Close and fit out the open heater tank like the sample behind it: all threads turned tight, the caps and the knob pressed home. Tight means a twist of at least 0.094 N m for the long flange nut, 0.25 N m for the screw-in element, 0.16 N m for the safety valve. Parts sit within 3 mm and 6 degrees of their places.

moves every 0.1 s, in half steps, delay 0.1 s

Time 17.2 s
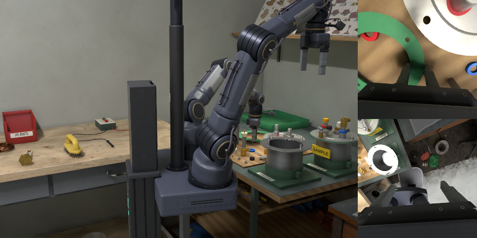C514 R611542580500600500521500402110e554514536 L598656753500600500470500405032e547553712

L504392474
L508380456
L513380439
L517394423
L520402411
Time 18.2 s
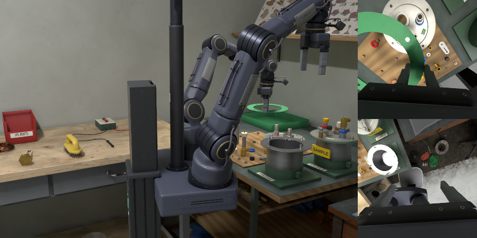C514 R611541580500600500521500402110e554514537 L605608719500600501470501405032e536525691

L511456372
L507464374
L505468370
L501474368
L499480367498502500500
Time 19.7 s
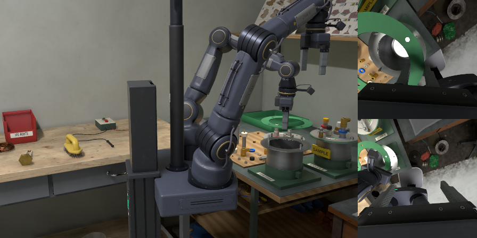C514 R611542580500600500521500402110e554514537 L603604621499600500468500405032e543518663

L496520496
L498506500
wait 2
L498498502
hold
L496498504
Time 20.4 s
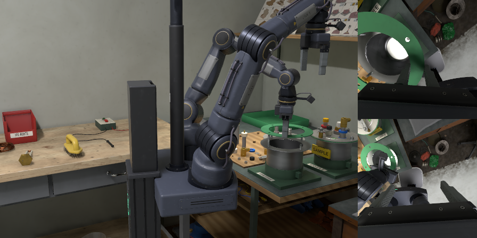C514 R611542580500600500521500402110e554514537 L602610618500600500468500405032e545519661

L496500504
hold
hold
hold
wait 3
L500512502
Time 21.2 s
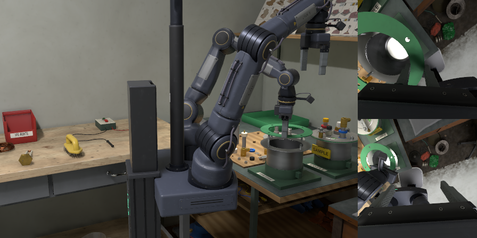C514 R611542580500600500521500402110e554514537 L602610619500600500468500405032e545519661

L500526504
L498542504
L498548502500500498500e522514500
L498546500
L498536500
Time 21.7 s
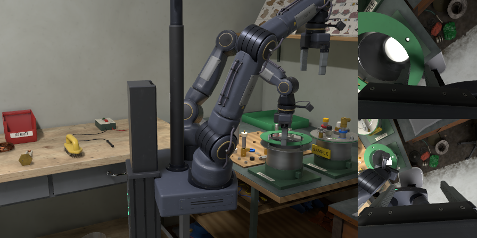C514 R611542580500600500521500402110e554514537 L602620619500600500468500405032e549521661

L498526502
L498516502
L498508500
hold
hold
L498498500
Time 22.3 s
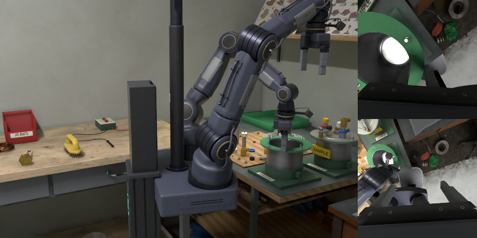C514 R611542580500600500521500402110e554514537 L602625619500600500468500405032e552522660

hold
hold
hold
L498498502500500500536
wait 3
L498500500
hold
hold
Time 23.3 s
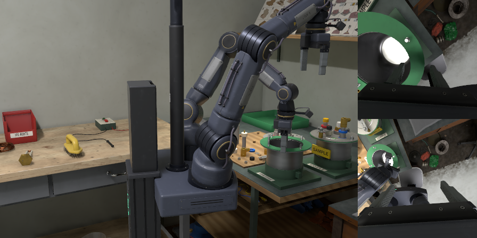C514 R611542580500600500521500402110e554515537 L602625619500600500468500405061e552522660

hold
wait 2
L500482504
L503462514500502500500
L511442541500508500500
L518436570500514500500
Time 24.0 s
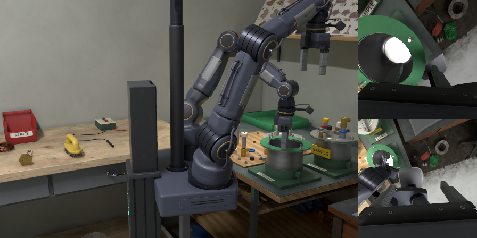C514 R611542580500600500521500402110e554515537 L603620621500600500467500406068e550522661

L528444593500518500500
L531456607500522500500
L534468617500524500500
L534478617500524500500
L536486615502522500500
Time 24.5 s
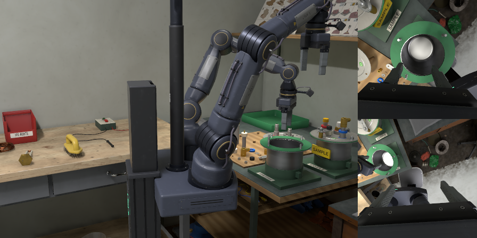C514 R611542580500600500521500402110e554515537 L611608648500600500450500413068e543521673

L536492617502522498500
L534498615500524500500
L536502619500524500500
L536508619502524500500
L536516619502524498500
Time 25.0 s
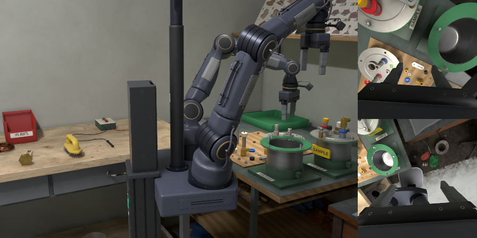C514 R611542580500600500521500402110e554515537 L621607679500600499433499426068e545526683

L536522615500524498500
L536526615500524498500
L535534611502522500500
L533544609502522500500
L532556601500520498500
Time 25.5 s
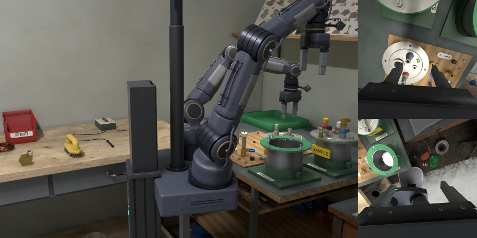C514 R611542580500600500521500402110e554515536 L631614709500600500419500441068e555538693

L528568593500520498500
L522576570502516498500
L516578548502510500500
L508562523
L503546508
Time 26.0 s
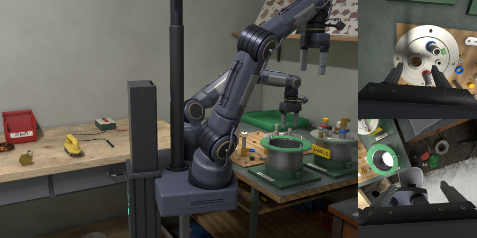C514 R611541580500600500521500402110e554514536 L637633729499600500412499453068e565558700

L500518500
L498504498
hold
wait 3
L498496496
hold
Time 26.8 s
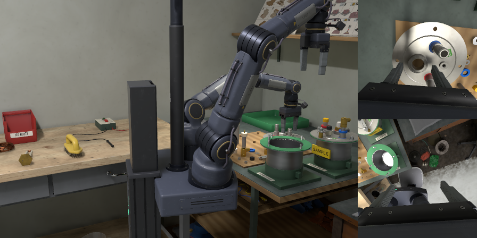C514 R611541580500600500521500402110e554515536 L638638730500600500412500453068e566562701

hold
hold
L496516498500502498500
L496532498
L496532498
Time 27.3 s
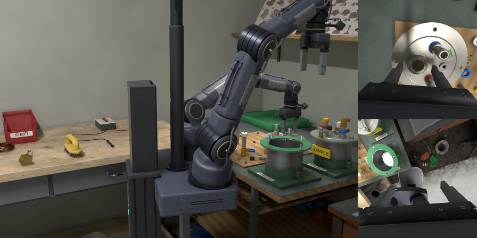C514 R611541580500600500521500402110e554514536 L637640729500600500411500454068e566562701

L498522498
L498510498
hold
hold
L498498498500500500460
L498498498500500500460
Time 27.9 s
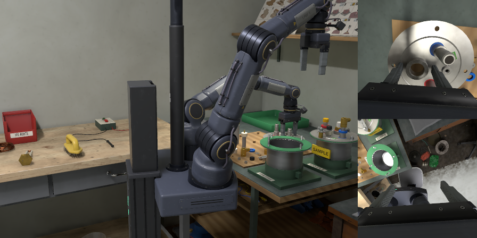C514 R611541580500600500521500402110e554514536 L637644729500600500411500454068e566563702

L498498498500500500460
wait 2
L498498500500500500460
L498498500500500500490
L498498500500500500490
L498498500500500500490
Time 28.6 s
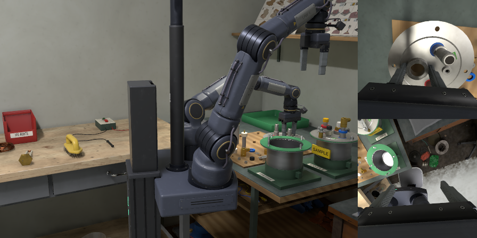C514 R611541580500600500521500402110e554515536 L637644729500600500411500454052e567564702

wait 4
L498480500
L498456498
L498420496
L495390490500500502500
L493380485
L492388475
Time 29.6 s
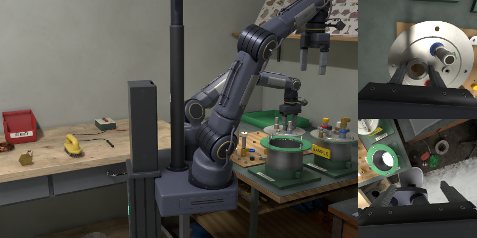C514 R611541580500600500521500402110e554515536 L637631729501600500411501454052e565558700

L489396463
L486400451
L483406438
L480414426
L477426416
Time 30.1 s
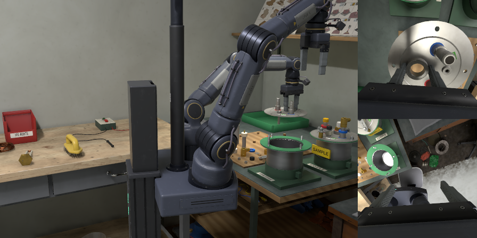C514 R611541580500600500521500402110e554514536 L635605719501600501411501454052e560544694

L476440410498502502500
L474452405
L472460399e472464478
L473470395
L471480395
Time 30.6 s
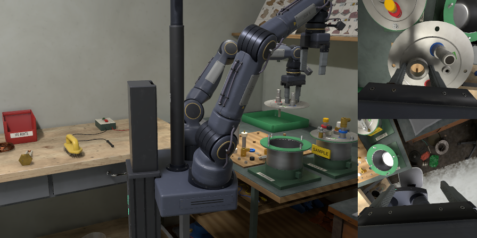C514 R611541580500600500521500402110e554514536 L629592696501600500411501454052e550531687

L471490395
L473496395
L473506395
L473512397500502502500
L472524399
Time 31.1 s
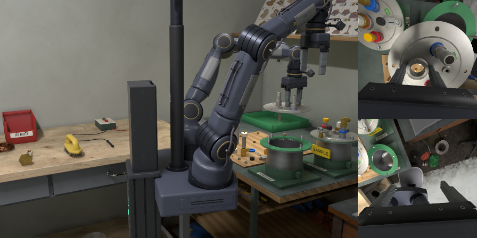C514 R611542580500600500521500402110e554514536 L623591669501600500411501454052e545524680

L474532405
L475546416
L480552432
L487544461498502504500
L493532483
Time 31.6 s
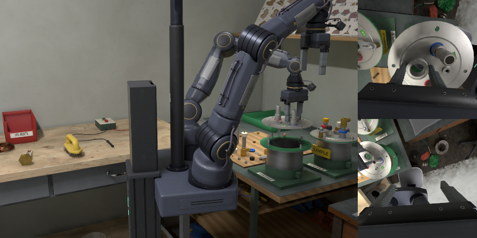C514 R611542580500600500521500402110e554514537 L617603645501600501411501455052e547523675

L496514498
hold
hold
hold
hold
hold
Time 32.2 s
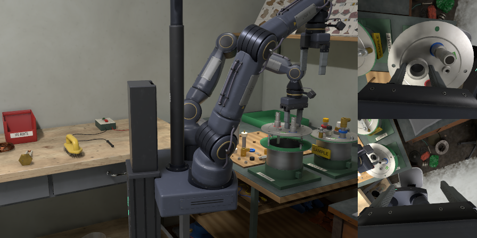C514 R611542580500600500521500402110e554514536 L617608643500600500411500455052e549524674

hold
L496494500
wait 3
L498496500
L498500500498500502500
L498504502
L496504500
L496504500
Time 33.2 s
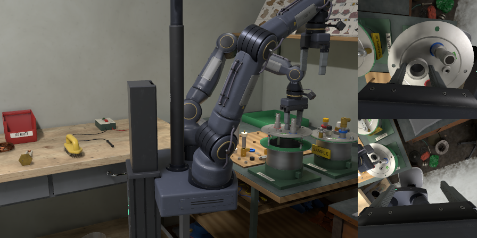C514 R611542580500600500521500402110e554514536 L617609644500600500411500455052e549524674

L496504500
L496504500
L496504500
L498504500
L498504500
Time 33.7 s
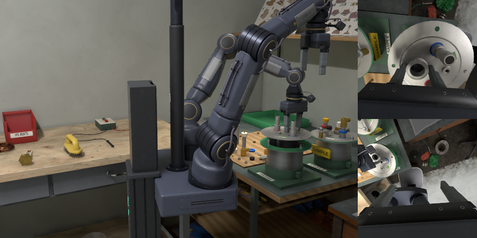C514 R611542580500600500521500402110e554514536 L616613644500600500411500455052e550525674

L496504500
L496504500
L496504500
L498504498
L496504498
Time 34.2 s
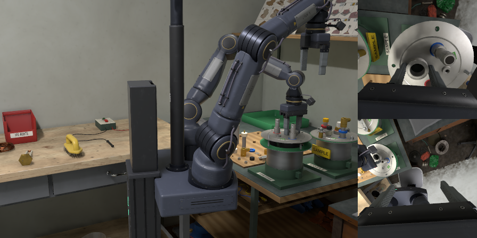C514 R611542580500600500521500402110e554514536 L616616644500600500411500455052e551525674

L496504500
L498502500
L498504500
L498504500
L496504500
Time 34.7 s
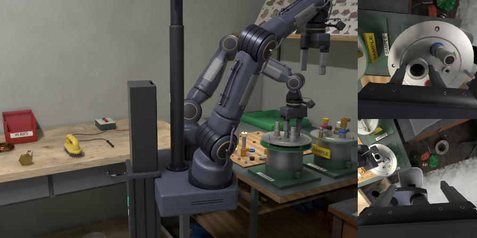C514 R611542580500600500521500402110e554514536 L617618643500600500411500455052e552526674

L496504500
L496504500
L496504500
L496504500
L498504500
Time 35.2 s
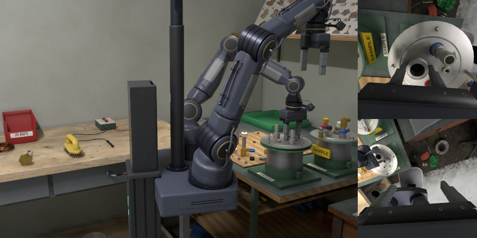C514 R611542580500600500521500402110e554514536 L616621644500600500411500455052e553527674

L498504500
L498502498
L496500498
L496502498
hold
L498494500
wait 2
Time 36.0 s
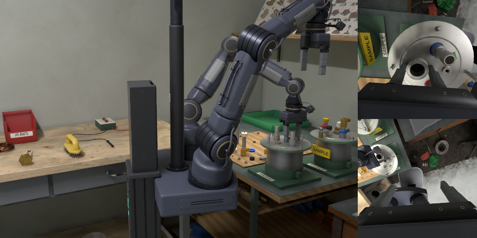C514 R611542580500600500521500402110e554514536 L617623644500600500411500455052e554528674

hold
hold
hold
L496498498500500500510
L496498498500500500509
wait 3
L498500502
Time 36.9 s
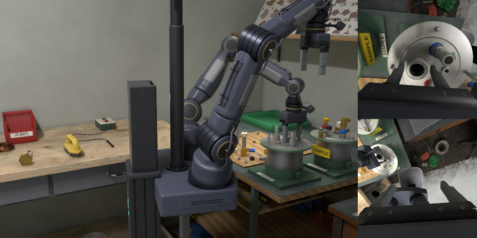C514 R611542580500600500521500402110e554514536 L616623643500600500410500455062e554528674

hold
hold
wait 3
L498478500
L498454502
L493422513500498500500
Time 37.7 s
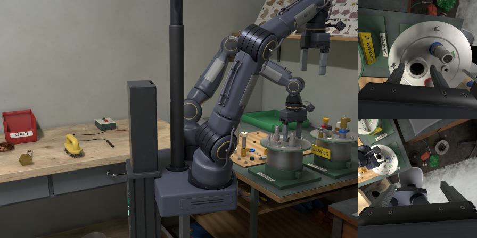C514 R611542580500600500521500402110e554514537 L616622643500600500411500455061e554527674

L483406531500496500500
L471410562500492500500
L458434591500490500500
L448454610500488500500
L446472616500486500500
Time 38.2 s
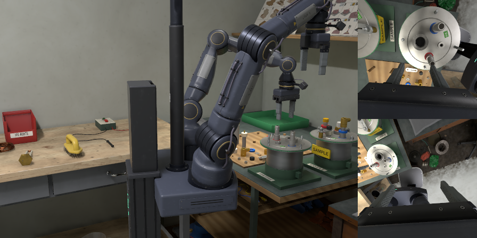C514 R611542580500600500521500402110e554514536 L610600659500600499413500450061e539521679

L446486618500486500500
L446494620500486502500
L446502618502486502500
L446508620502484500500
L446512618502486500500
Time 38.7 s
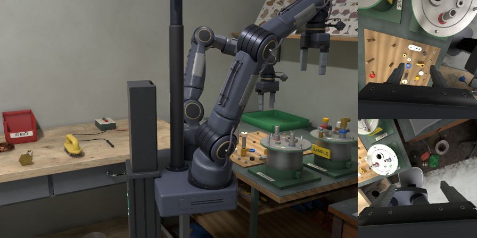C514 R611542580500600500521500402110e554514537 L596598690500600499421500439061e522517684

L446516618500486500500
L448522614500486500500
L448524614502486500500
L448528614502486500500
L448532614502486500500
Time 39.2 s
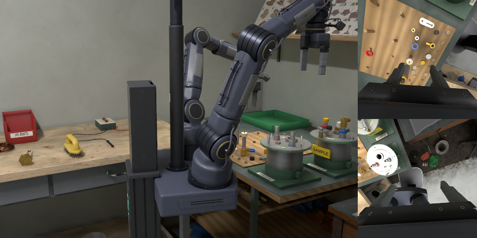C514 R611542580500600500521500402110e554514537 L582604721500600500429500429061e516518688

L448538612500486500500
L448540610502486500500
L451546608502488500500
L451554608502488500500
L453564600500488500500
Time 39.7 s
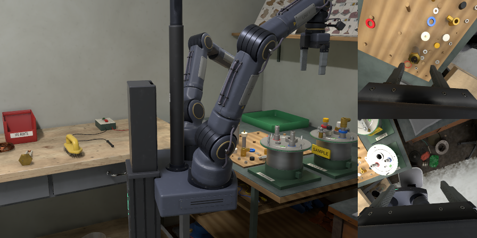C514 R611541580500600500521500402110e554514537 L569615751500600500438500421061e521524696

L458576591500488498500
L470592566502492498500
L480606540502494500500
L491608515
L496600504
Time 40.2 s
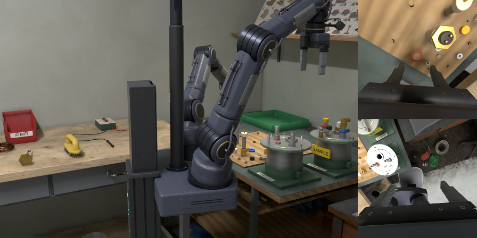C514 R611541580500600500521500402110e554514537 L561639769500600499445499416061e527538711

L500574496
L500550496
L500520498
L498504498
hold
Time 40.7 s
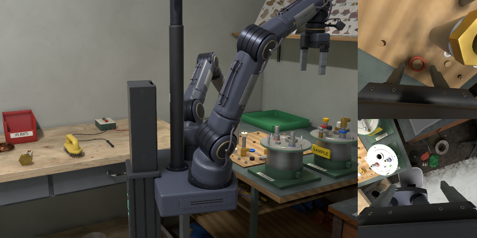C514 R611541580500600500521500402110e554514537 L561654770500600500445500417061e530546717

hold
hold
hold
L500496496
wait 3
L500508498
L500516496
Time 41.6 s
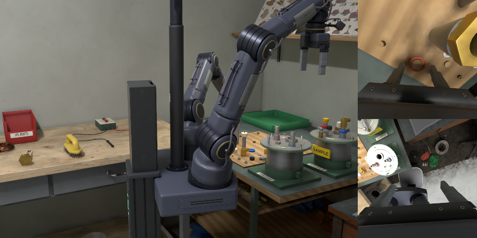C514 R611541580500600500521500402110e554514537 L561654769500600500445500417061e530546717

L498518496
L498512498
hold
hold
L498498498
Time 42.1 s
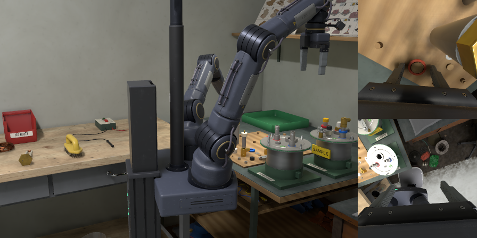C514 R611541580500600500521500402110e554514537 L562658769500600500445500417061e531548718

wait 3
L498498498500500500460
L498498498500500500460
L498498498502500500460
L498498498502500500460
L500496498500500500490
L500498498500500500490
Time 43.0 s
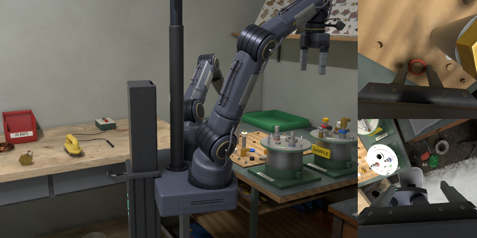C514 R611541580500600500521500402110e554514537 L561658769500600500445500417044e531548718

L498498498500500500490
hold
hold
hold
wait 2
L500478498
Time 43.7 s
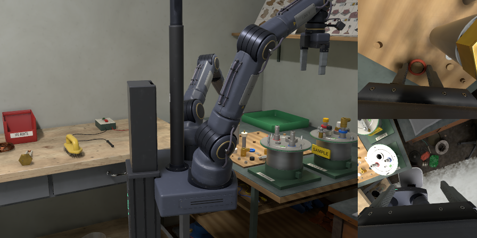C514 R611541580500600500521500402110e554514537 L561658769500600500445500417044e531548718

L500452498
L498418498
L501394494
L513382483
L531386468
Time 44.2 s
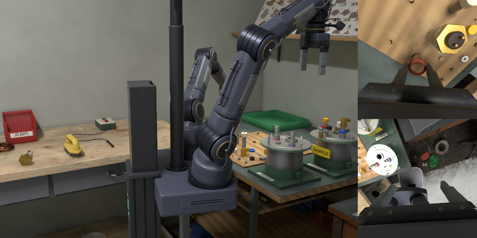C514 R611541580500600500521500402110e554514537 L562640768500600500445500416044e528540713

L548394452
L561406439
L569420426
L573432418500498500500
L574442410
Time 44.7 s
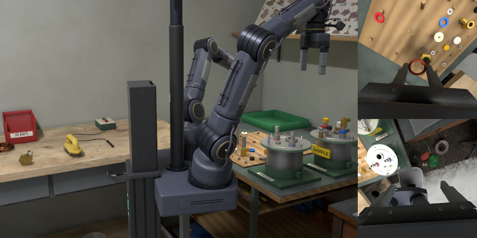C514 R611542580500600500521500402110e554515537 L577615754500600500445500416044e527529701

L572452406
L571458400
L567464395
L561470393500498498500
L560474387
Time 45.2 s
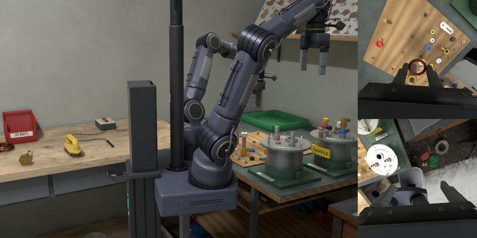C514 R611542580500600500521500402110e554514537 L596604728500600501446500416044e529524693

L554480386498498500500
L550486382
L542492381
L536494379
L530498378500498500500
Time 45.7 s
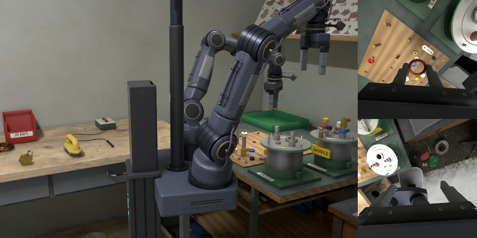C514 R611542580500600500521500402110e554514537 L609600701500600500447500415044e534521685

L527504376
L521510373
L517518375
L511526374
L506536380
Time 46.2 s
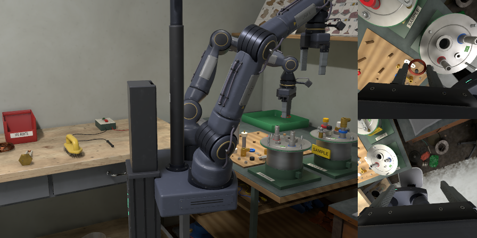C514 R611542580500600500521500402110e554514537 L616603665500600501448500415044e541521677

L501548394500498498500
L499554418
L498550452
L498538480498500500500
L496522496
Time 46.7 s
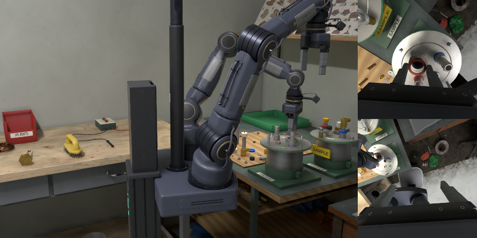C514 R611542580500600500521500402110e554514537 L617616644500600501449501414044e550523668

hold
hold
L498498500
hold
hold
hold
L498500502
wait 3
L498500502
L498504502
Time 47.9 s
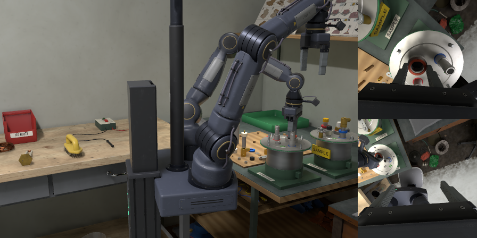C514 R611542580500600500521500402110e554514537 L617618644500600500449500414044e551524668

L498506502
L498508500
L498508500
L498506500
hold
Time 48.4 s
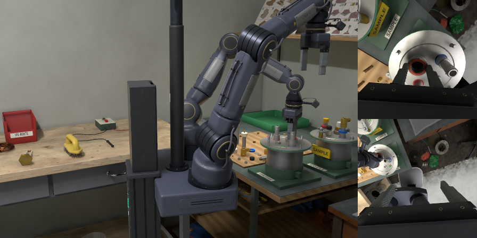C514 R611542580500600500521500402110e554514537 L617620644500600500449500414044e552524668

hold
L498498500
hold
hold
hold
L498500500500500500511
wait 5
L498498500
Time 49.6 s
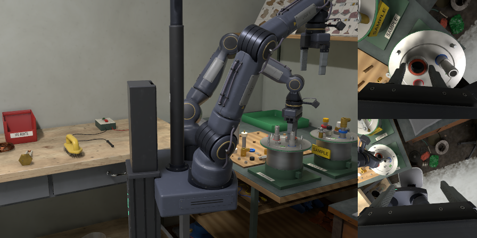C514 R611542580500600500521500402110e554514537 L617620644500600500449500414055e552524668

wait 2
L496480500
L494458505
L488430523500498500500
L480414544500494500500
L468420572500490500500
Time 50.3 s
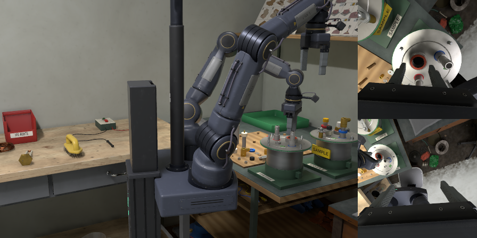C514 R611542580500600500521500402110e554514537 L616612646500600500449500414055e548522669

L458436595500486500500
L451458608500484500500
L448472616500484502500
L448484616500486502500
L448492618500484500500
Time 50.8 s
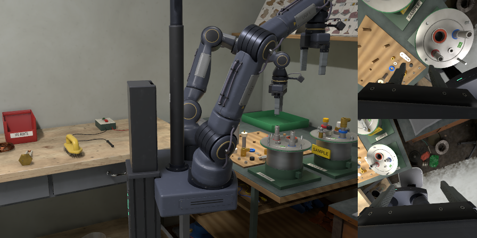C514 R611541580500600500521500402110e554514537 L605597670500600500460500408055e530517678

L450500616500484500500
L450506614502484500500
L448514616502484500500
L448518616502484500500
L450524614500484500500
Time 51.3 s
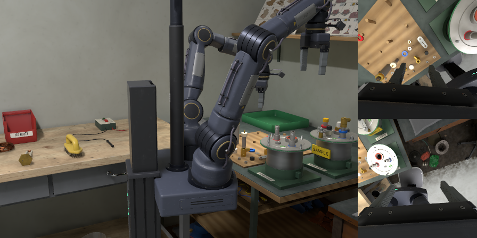C514 R611542580500600500521500402110e554514537 L592598701500600500473500404055e519516682

L450528612500484500500
L450536610502486500500
L453542606502486500500
L453552604502486500500
L458558597502486500500
